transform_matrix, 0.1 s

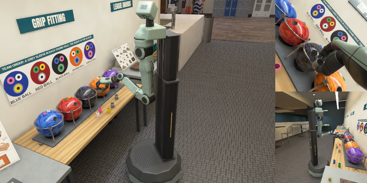R 418 -352 205, 38 -40 -83, 85 -21 49, 29, tips 19 31 148, 30 80 150, 7 80 149, -14 51 67. Base. Camera 552 1426 1100, -24 -85 -48, -96 29 -4
matrix: 0.369 0.849 0.378 0.418 0.891 -0.207 -0.404 -0.352 -0.265 0.486 -0.833 0.205; gripper: 0.029; thumb: 0.019 0.031 0.148; index: 0.030 0.080 0.150; middle: 0.007 0.080 0.149; ring: -0.014 0.051 0.067
base: 0.000 0.000 0.000

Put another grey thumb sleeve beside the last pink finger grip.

matrix: 0.321 0.835 0.447 0.456 0.897 -0.116 -0.427 -0.334 -0.305 0.538 -0.786 0.220; gripper: 0.015; thumb: 0.020 0.043 0.146; index: 0.030 0.074 0.149; middle: 0.007 0.074 0.148
